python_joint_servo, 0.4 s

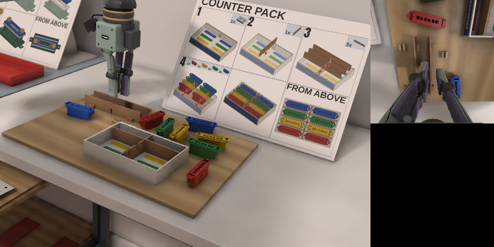R joints -46 102 81 90 -103 -99 48, 766 -7 898, -1 -1 -100, -100 8 1, 14. Torso joints 583. Camera 44 -477 1236, 83 34 -43, 42 -90 10
arm.servo_j([-0.795, 1.785, 1.418, 1.568, -1.795, -1.721, 0.846])
arm.gripper.move(0.014)
torso.move(0.583)

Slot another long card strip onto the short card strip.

arm.servo_j([-0.780, 1.764, 1.454, 1.416, -1.746, -1.713, 0.980])
torso.move(0.582)
